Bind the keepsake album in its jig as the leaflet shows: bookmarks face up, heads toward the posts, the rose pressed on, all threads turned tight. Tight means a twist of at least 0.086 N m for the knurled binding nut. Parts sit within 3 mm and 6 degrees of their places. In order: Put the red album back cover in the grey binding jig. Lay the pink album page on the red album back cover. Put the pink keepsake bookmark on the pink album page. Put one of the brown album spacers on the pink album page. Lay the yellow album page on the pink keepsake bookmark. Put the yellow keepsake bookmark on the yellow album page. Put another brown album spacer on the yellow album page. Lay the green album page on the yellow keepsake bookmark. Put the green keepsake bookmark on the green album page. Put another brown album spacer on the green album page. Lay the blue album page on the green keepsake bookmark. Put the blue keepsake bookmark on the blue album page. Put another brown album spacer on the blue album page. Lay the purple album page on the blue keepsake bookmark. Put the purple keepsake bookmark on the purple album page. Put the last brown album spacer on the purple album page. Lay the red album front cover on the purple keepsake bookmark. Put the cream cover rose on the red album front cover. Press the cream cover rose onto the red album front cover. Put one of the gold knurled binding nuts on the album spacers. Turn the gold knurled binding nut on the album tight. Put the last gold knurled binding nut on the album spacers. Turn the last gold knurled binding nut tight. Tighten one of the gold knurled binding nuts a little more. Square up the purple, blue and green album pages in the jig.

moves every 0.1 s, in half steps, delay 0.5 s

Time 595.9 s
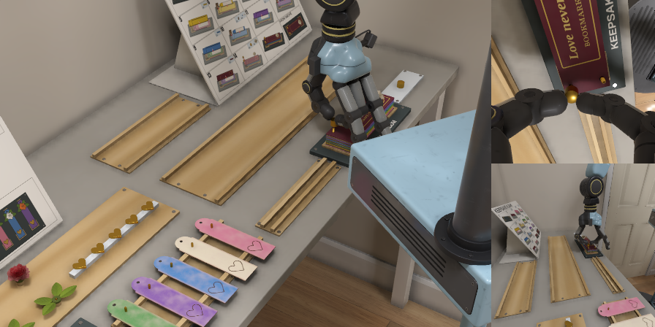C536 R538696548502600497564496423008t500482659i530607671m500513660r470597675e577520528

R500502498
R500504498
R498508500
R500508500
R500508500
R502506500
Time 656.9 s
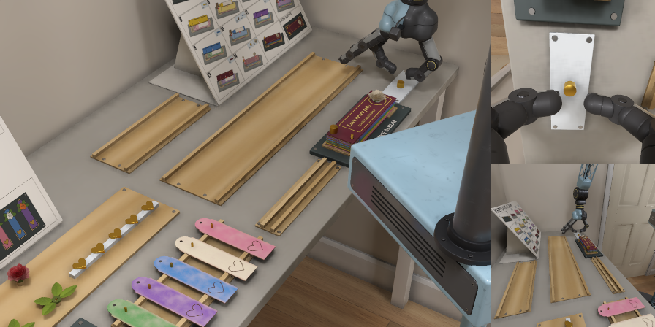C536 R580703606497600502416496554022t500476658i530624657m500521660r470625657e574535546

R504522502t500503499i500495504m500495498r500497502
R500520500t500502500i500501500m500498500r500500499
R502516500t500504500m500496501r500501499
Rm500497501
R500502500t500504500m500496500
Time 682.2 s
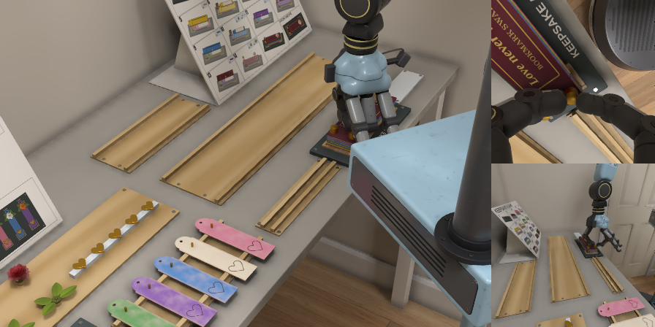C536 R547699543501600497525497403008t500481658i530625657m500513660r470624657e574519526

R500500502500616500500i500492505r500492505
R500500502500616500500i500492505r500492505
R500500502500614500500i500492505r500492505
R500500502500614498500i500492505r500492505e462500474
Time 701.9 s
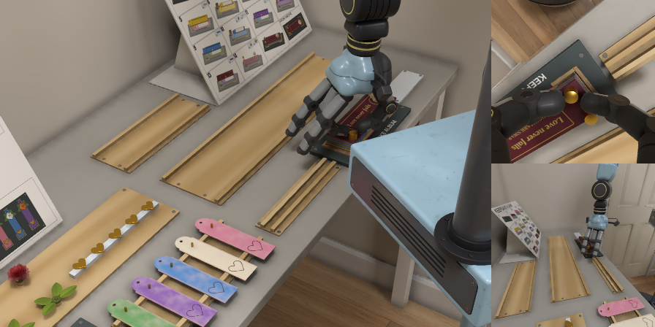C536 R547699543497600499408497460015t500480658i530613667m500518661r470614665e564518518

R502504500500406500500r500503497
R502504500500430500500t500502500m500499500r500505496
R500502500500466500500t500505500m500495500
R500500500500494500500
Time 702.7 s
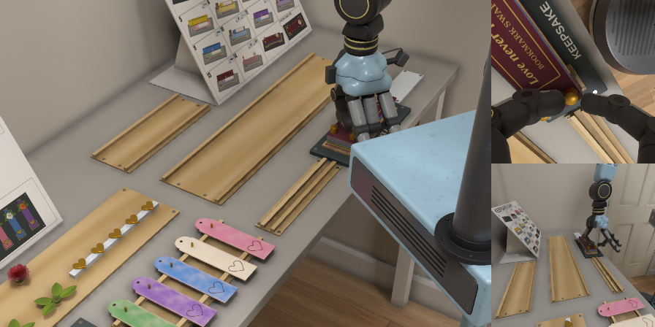C536 R547699543501600497540497408015t500480658i530624657m500518660r470619662e573519526

R500500500500568500500t500512494i500493506m500485490r500494505
R500500500500586500500t500513493i500491507m500483489r500491507
R498500500500592500500i500490508m500482489r500493505
R498500500500594500500t500513493i500493505r500495504e475498484
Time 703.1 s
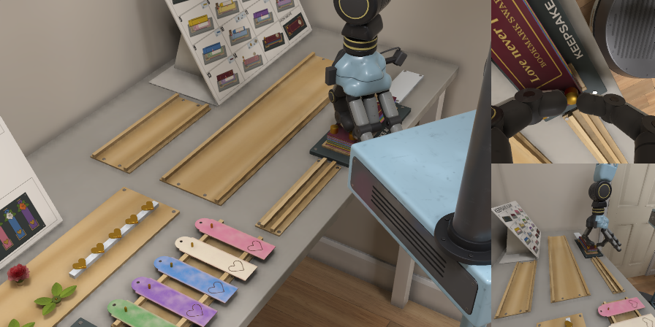C536 R547699543501600497538497408009t500481658i530624657m500513660r470623659e573519526

R500500500500594500500i500496503r500498501
R500500500500590500500m500481488
R500500500500574500500
R500500500500558500500r500496502
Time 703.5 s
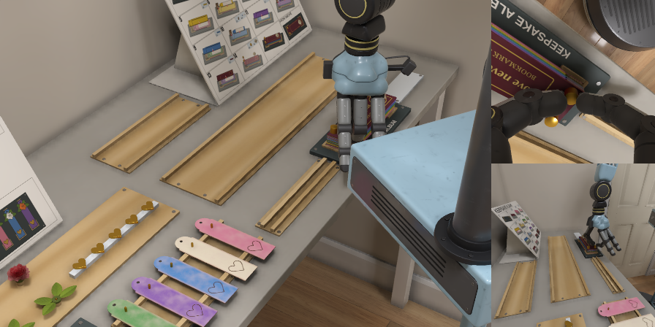C536 R547699543499600497484497401008t500482658i530615665m500513660r470613667e570519523

R500500500500538500500r500494504
R500500500500520500500
R500500500500510500500i500499500r500495503
R500500500500506500500r500499500
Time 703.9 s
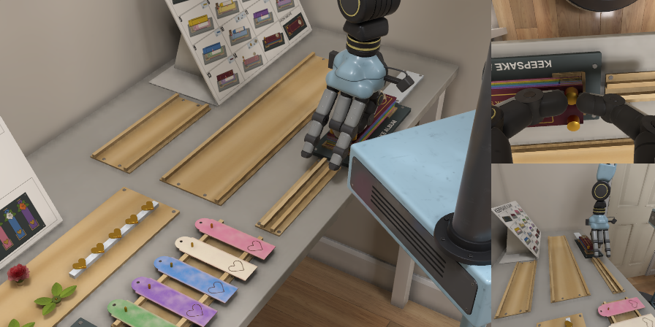C536 R547699543497600498426497433008t500482658i530608670m500514660r470608670e566518520

hold
Ri500496502r500499500
Ri500493504r500497502
Rr500496502
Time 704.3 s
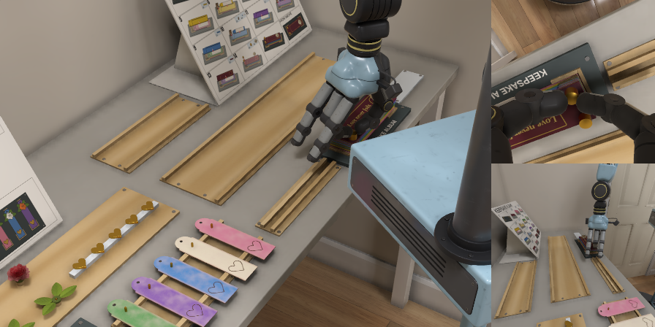C536 R547699543497600499412497452008t500482658i530609670m500514660r470604673e565518520

Rt500509495i500496502m500485492
R500500502500494500500t500503498i500502499m500495497r500501499
R500498502500486500500t500499500i500505497m500501500r500503498
R500496502500466500500
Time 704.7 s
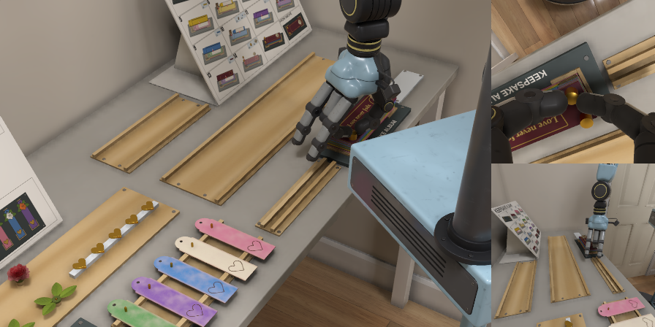C536 R547699543497600499411497454008t500482658i530604672m500513660r470601674e565518520

R500496502500442500500t500498500
R500498500500414500500i500504497m500503500r500505497
R502502500498396500500t500497500i500511493m500504500r500514492
R502504500498404500500t500499500i500514490r500518488e513504515
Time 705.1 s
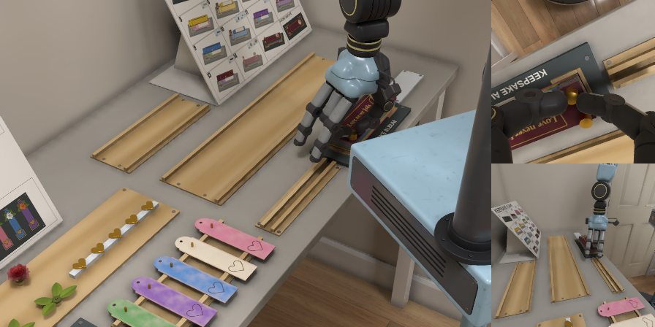C536 R547699543497600499413497452008t500482658i530602673m500513660r470599675e565518520

R502504500500428500500t500503500i500516488m500497500r500519486
R498502498500464500500t500506500m500495500
R500500498500494500500t500506500
R500500500500510500500t500502500m500494500
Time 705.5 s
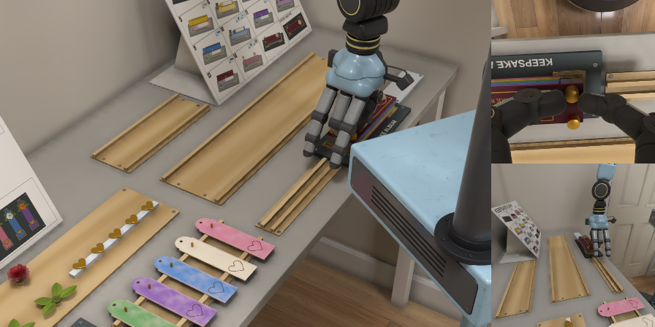C536 R547699543499600497455497411012t500480658i530609669m500516660r470606671e569518522

R500500500500518500500t500502498m500495497r500501499
R500500500500528500500t500506496i500497503m500488493r500497502
R500502500500542500500t500511493i500493506m500482488r500493506
R500500500500560500500t500512492i500491508m500481487r500491507
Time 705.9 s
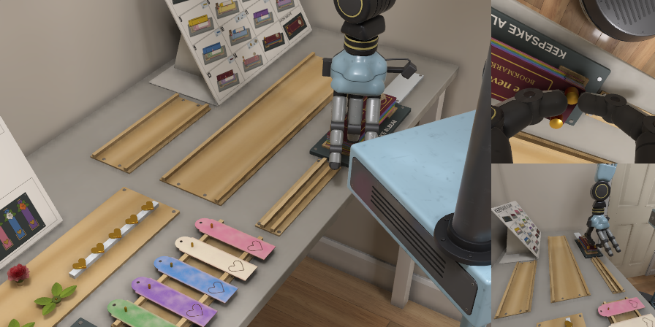C536 R547699543500600497486497401008t500483659i530624658m500515661r470623659e570519523

R500500500500574500500t500513492i500492507m500480487r500493505
R500500500500568500500i500492506r500494504
R500500500500552500500i500492505
R500500500500534500500i500494504m500479487r500501499
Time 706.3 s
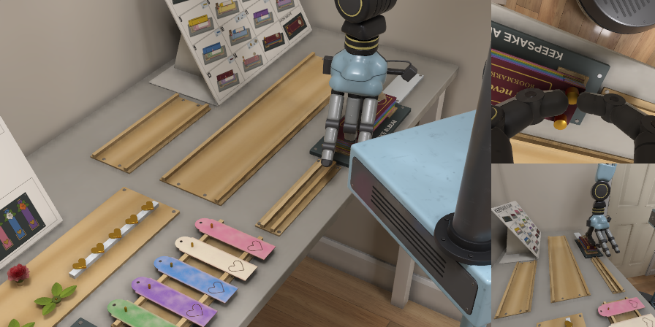C536 R547699543499600497466497406008t500483658i530622660m500514661r470619662e569519523

R500500500500520500500i500494504r500503498
R500500500500512500500i500492505
R500500500500506500500i500494503
hold
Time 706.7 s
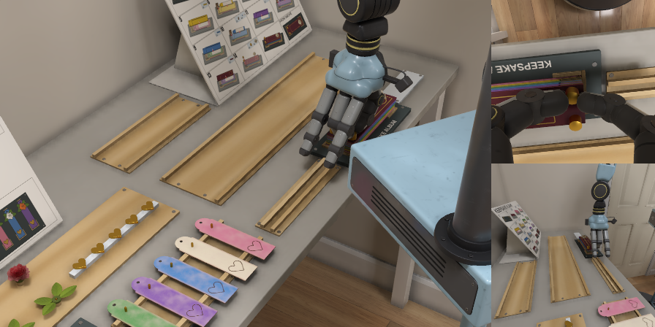C536 R547699543497600498428496431008t500483658i530611668m500514661r470606672e567519521

R500500500500502500500i500498501r500503498
Ri500496502
hold
Rt500509495i500497501m500484491r500502499
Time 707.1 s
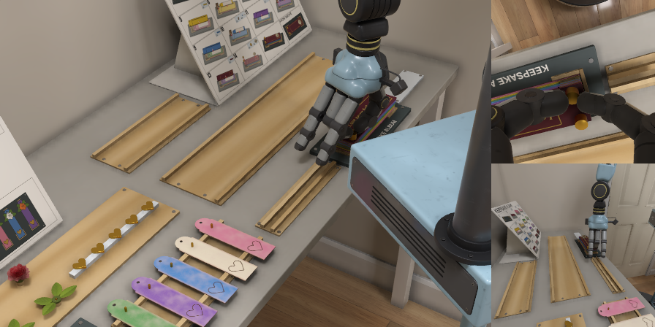C536 R547699543497600498421496439008t500483658i530603673m500514661r470605672e566518520

R500500500500498500500t500503498i500501499m500494497r500501499
R498500500500496500500t500499500i500503498m500501500r500501500
R498500500500486500500
R500500500500476500500m500501500r500499500
R500498500500468500500i500501500
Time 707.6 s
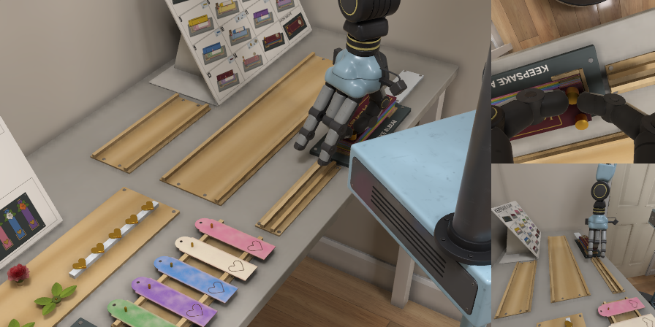C536 R547699543497600498420497440008t500483658i530598675m500514661r470605672e566518520

R502498500500468500500t500498500i500502499m500503500r500501499
R500498500500478500500t500496500i500511493m500505500r500512492
Ri500516490m500504499r500520486
Ri500516489
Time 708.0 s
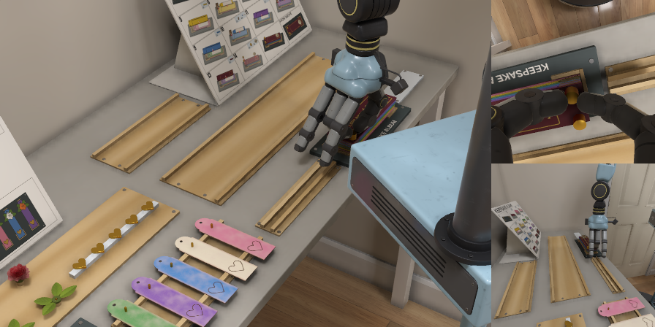C536 R546699543498600498427497432009t500482659i530601673m500514661r470605672e566519521

Rt500499499i500513490r500511492
Rt500501500i500508493m500499500
R502494498t500501500r500505496
R500488500500498500500t500501500r500505495
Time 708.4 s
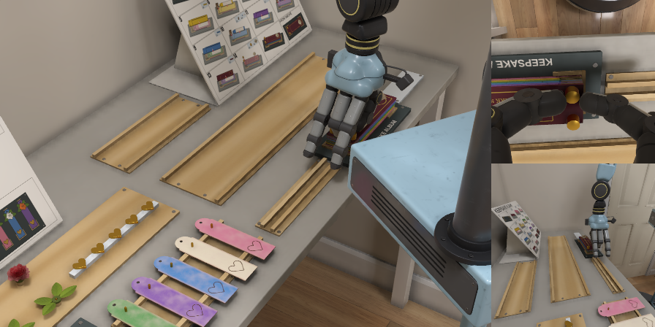C536 R546699543498600497439497421016t500479658i530610668m500518661r470608671e567518521

R496482502500488500500r500505495
R490484507500474500500i500501499r500505496
R481492513500448500500r500505496
R473498518500424500500r500508493e501508516
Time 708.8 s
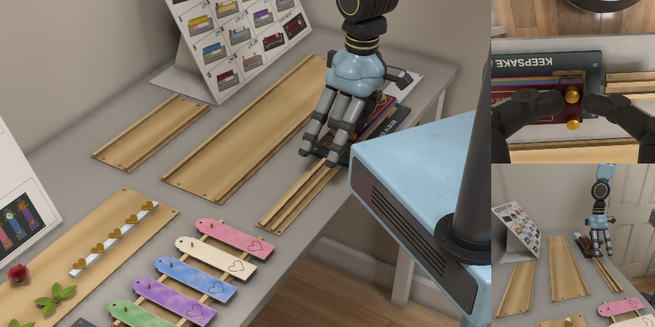C536 R546699543498600497439497421016t500479658i530622659m500519660r470618663e567518521

R469502520500416500500r500504496e501512522
R471504518500422500500e502512524
R481504513500446500500e501510518
R492504505500472500500e499506510
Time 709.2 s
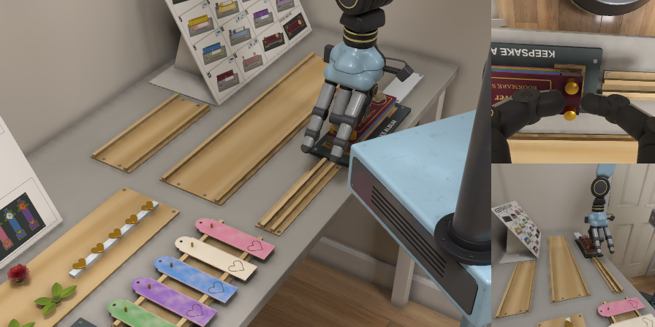C536 R545696544499600497450497413015t500479658i530624657m500518660r470619662e569517519

R496502502e500502504
hold
hold
hold
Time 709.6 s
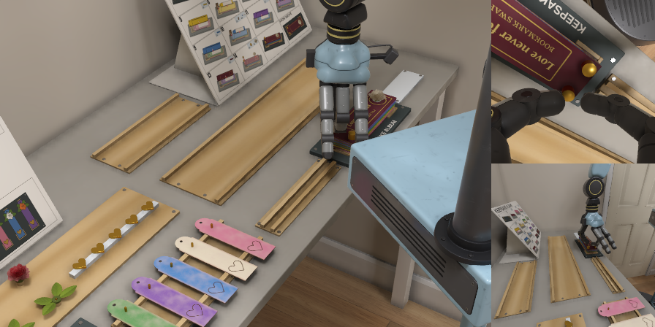C536 R539696548501600497508497400015t500479658i530624657m500518660r470624657e570519524

R500504500500500502500
R500508502
R500512502
R498512502
R500510500
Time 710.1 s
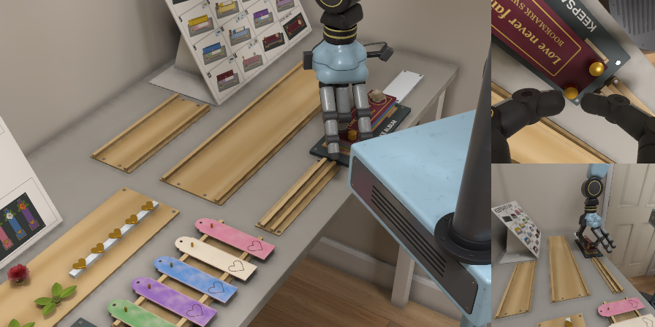C536 R538697548501600497512497401015t500479658i530624657m500518660r470624657e570519524

R500506500t500502500m500498500
R500502500498504500500t500505500m500495500
R500500500498508500500m500495500
R502500500500512500500t500505500m500495500
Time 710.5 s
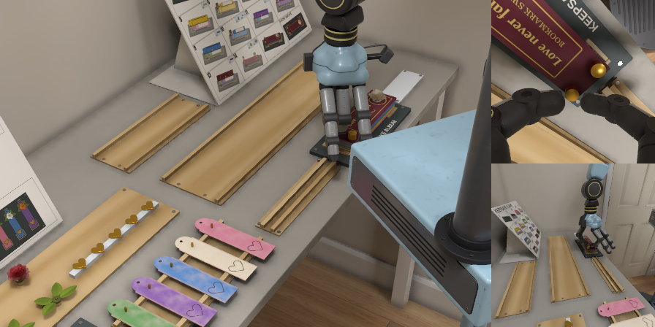C536 R538699549500600497512497401015t500479658i530624657m500518660r470624657e569521526

R500500498500516500500t500501500m500499500
R500500498500528500500t500503497i500498502m500492495r500498502
R500502500500546500500t500508494i500494505m500486491r500494505
R500500500500568500500t500511493i500493506m500481488r500493506e477498483
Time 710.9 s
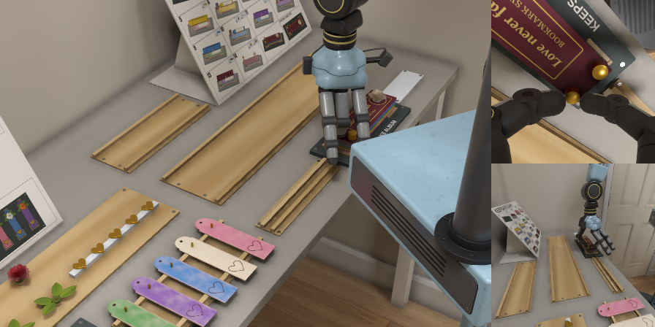C536 R538700549500600496510496401010t500482658i530624657m500515660r470624657e569522527

R500500502500584500500i500492506r500492506
R500500502500592498500t500512493i500492506m500481488r500492506
R500500502500594498500i500492506r500492506
R498500502500594500500i500492505r500492505
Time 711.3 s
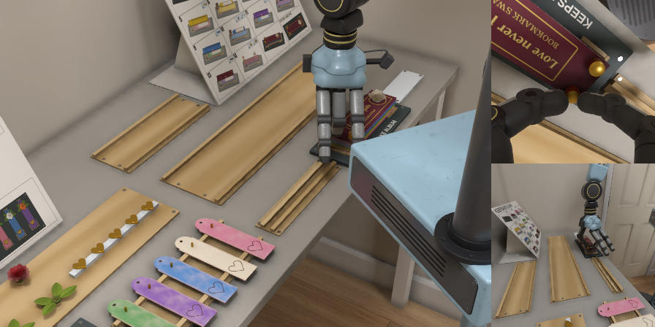C536 R538700549499600496498496400008t500483659i530624657m500514661r470624657e568521527

R498500502500590500500i500492505r500492505
R500500502500576500500i500492505r500492505
R500500500500558500500i500492505r500492505
R500500498500538500500i500492505r500492505
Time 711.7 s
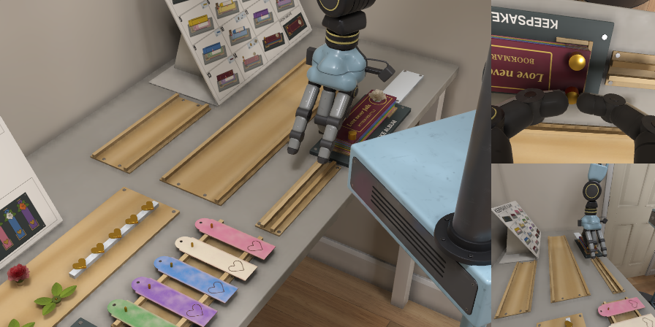C536 R538700549498600497437496422008t500483658i530614665m500514660r470615665e562521522

R500500500500522500500i500492504r500492504
R500500500500512500500
R500500500500506500500
Ri500497501r500497501
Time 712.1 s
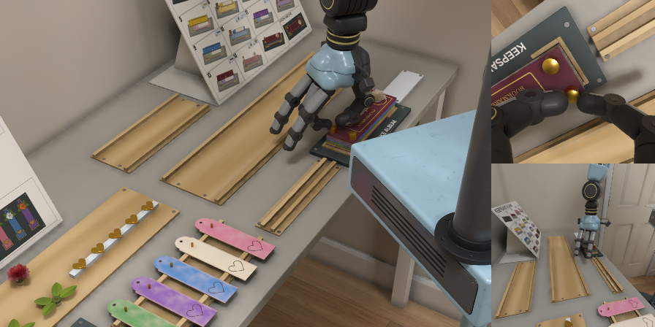C536 R538700549496600499406496467008t500483658i530606670m500514660r470606670e559520520

hold
hold
R500502498500498500500t500506497i500501500m500490495r500501500
R500502498500496500500t500499500m500499500
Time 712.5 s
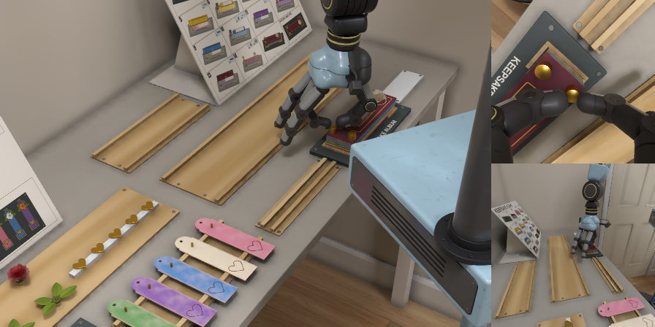C536 R538700549496600499401496487008t500483658i530597675m500514660r470597675e558520519

R500502498500486500500m500501500
R500500498500476500500m500501500
R502500498500468500500
R502498498500466500500t500499500m500501500
R500498500500478500500t500496500i500514492m500505500r500514492
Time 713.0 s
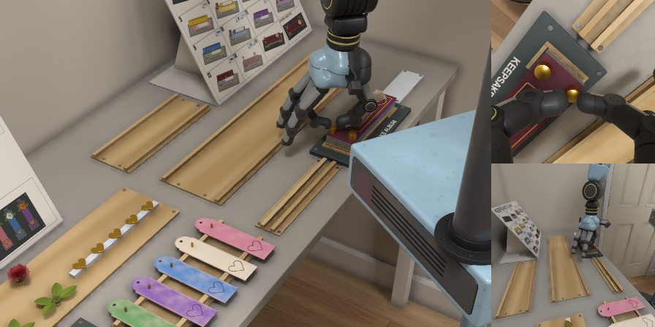C536 R538700549496600500401496486008t500483659i530595676m500514661r470595676e558520519

Ri500517491r500516491
R500500500t500497500i500517490r500520488
Ri500515490r500516489
R500498500i500506495r500512491
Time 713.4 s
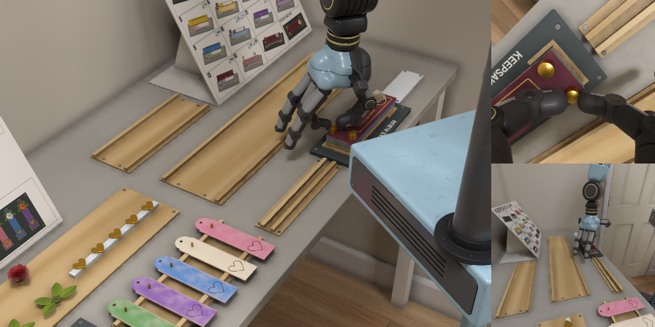C536 R538700549496600499405496468009t500482658i530596676m500515661r470596676e560520520

R500490500i500507494r500507494
R502478500t500499500r500505496
R504460500500504500500t500496500i500504496m500504500
R506446502500510500500t500492500i500506495m500508500e517468445
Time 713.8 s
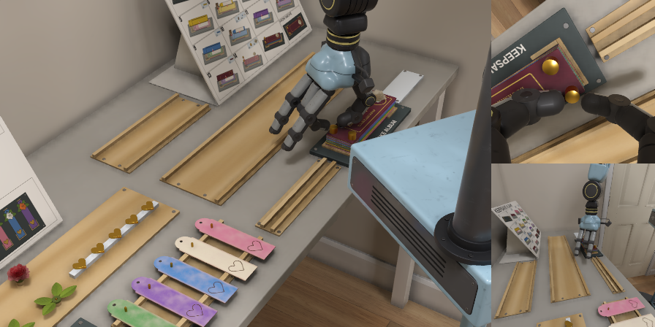C536 R538699549496600499407496462017t500479658i530612667m500519661r470611668e560520520

R516436503500526498500t500490500m500511500
R528430506500542498500t500488501m500512500
R537430510500558496500t500488504i500505496m500512504
R541434513498564496500t500487509i500505496m500512509
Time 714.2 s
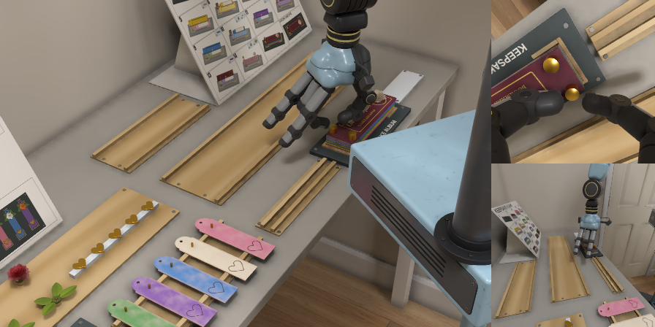C536 R538697549496600499407496463018t500478658i530615665m500519661r470623659e561519518

R537446512498562496500t500487514i500505496m500510513
R533460510500552496500t500490513i500504496m500509512
R524478507500534496500i500503497
R512492503498516498500t500496504
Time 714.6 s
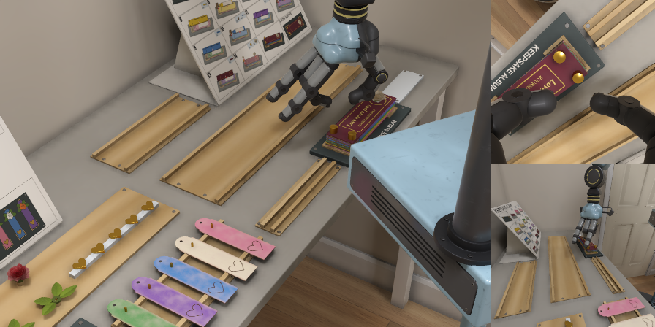C536 R542682550497600500401497485040t500468659i530618663m500531661r470624657e568509501

R502500502500506498500t500500501m500500501
hold
Rt500502499
hold
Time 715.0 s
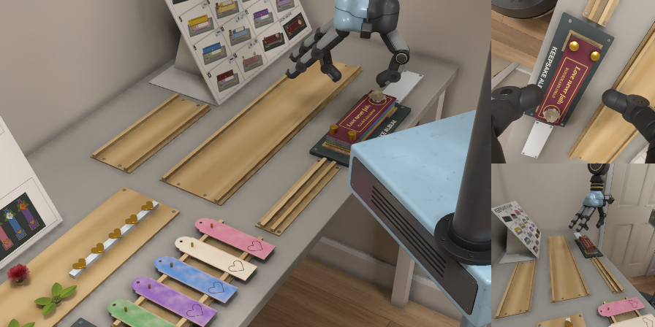C536 R549672552498600500403498523066t500454671i530623659m500544673r470624657e572506493

hold
Rt500494502i500496504m500506502r500496504
Rt500478505i500485511m500515503r500485511
Rt500464504i500473518m500533504r500478516
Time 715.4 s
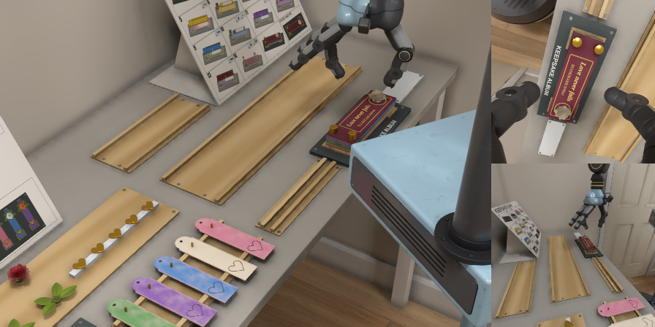C536 R551672552500600500405500531072t500451676i530624657m500546677r470624657e572506492

Rt500462500i500472517m500533501r500472517
Rt500476498i500479511r500478511
Rt500488497m500515497r500486506
Rt500492497m500509498
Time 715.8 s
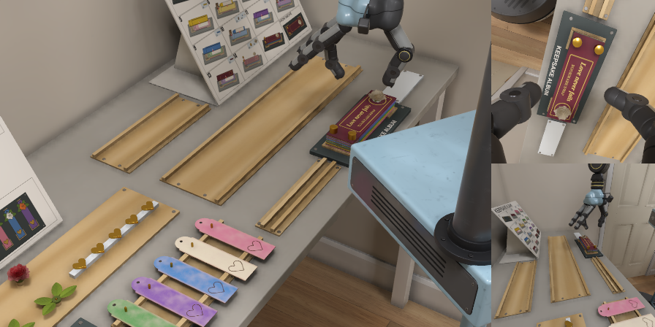C536 R551672552500600500405500531076t500450676i530623658m500549678r470623659e572506492

Rt500494498
Rt500498498i500498500m500500499r500498500
Rt500504499i500494500m500494499r500494500
Rt500509500i500491500m500491500r500491500
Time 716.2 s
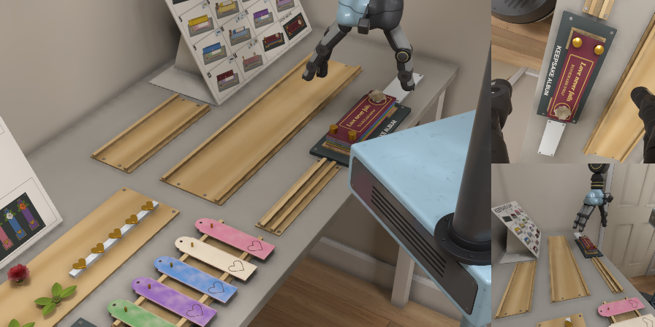C536 R551672552500600500405500531144t500414678i530596676m500581680r470596676e572506492

Rt500510500i500490500m500490500r500490500
Rt500511500i500490500m500490500r500490500
Rt500509500i500490500m500489500r500489500
Rt500507500i500489500m500489500r500489500
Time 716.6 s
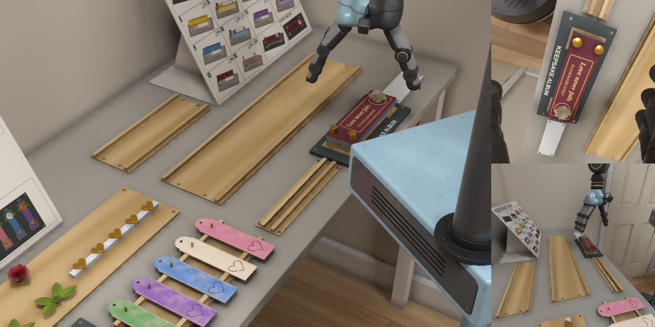C536 R551672552500600500405500531152t500407676i530590678m500590678r470590678e572506492

Rt500506500i500489500m500489500r500489500
Rt500506499i500489500m500489500r500489500
Rt500507499i500489500m500489500r500489500
Rt500508499i500489500m500489500r500488500
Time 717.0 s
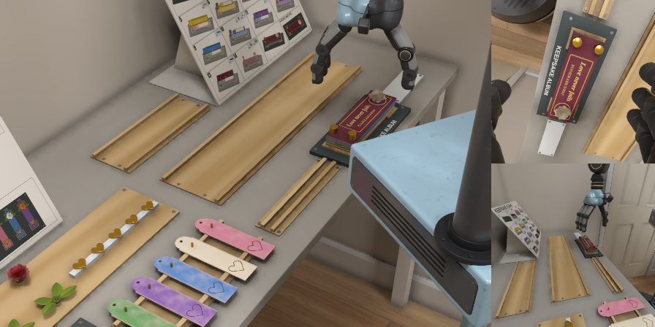C536 R551672552500600500405500531136t500419676i530579678m500577678r470578678e572506492

Rt500509500i500488500m500488500r500488500
Rt500509500i500488500m500489500r500488500
Rt500510500i500495500m500495500r500495500
Rt500510500i500495500m500496500r500495500
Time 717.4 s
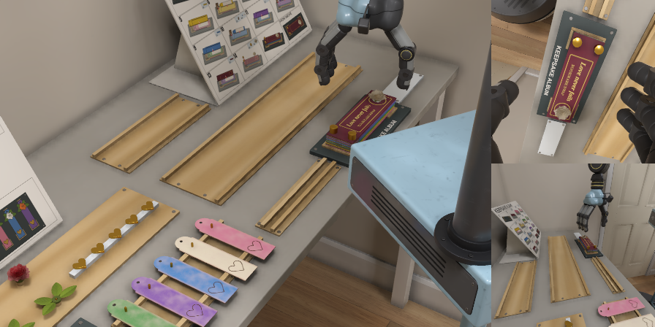C536 R551672552500600500405500531114t500427677i530566678m500564678r470565678e572506492

Rt500511500i500497500
Rt500510500
Rt500503500i500497500m500496500r500496500
Ri500499500m500499500r500499500
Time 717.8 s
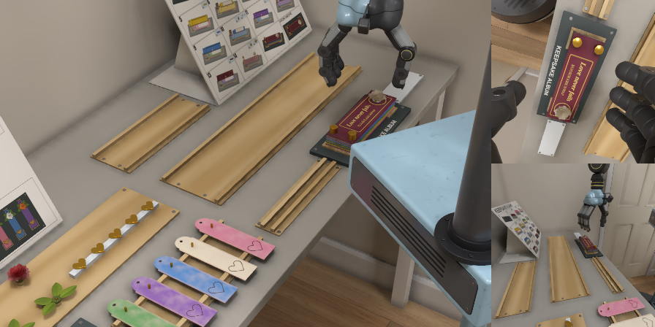C536 R551672552500600500405500531092t500435676i530552678m500551678r470551678e572506492

Rt500502500
Rt500504500i500498500m500499500r500499500
Rt500510499i500495499m500496499r500496499
R502500502t500502500i500501500m500501500r500501500
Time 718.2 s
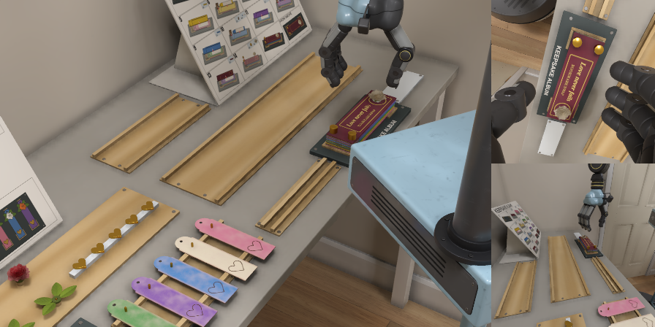C536 R551672552500600500405500531078t500447676i530547678m500547678r470547678e572506492

R502500502498502500500i500502500
R502500504498504500500t500498500
R500500504500504500500i500501500m500501500
R500498504500504500500
R502498504500504500500
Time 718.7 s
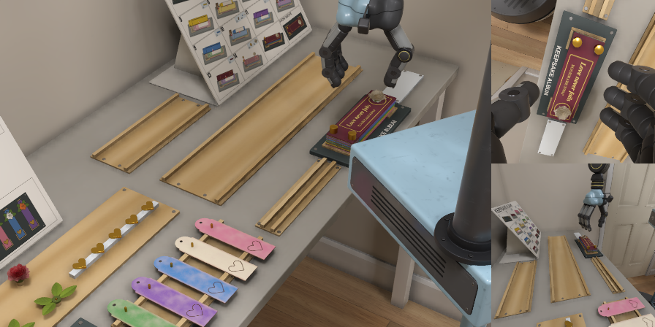C536 R551672552500600500405500531071t500451676i530545678m500545678r470545678e572506492

R502500506500504500500
R502500506500506500500
R502500506500506500500
R502500506500506500500
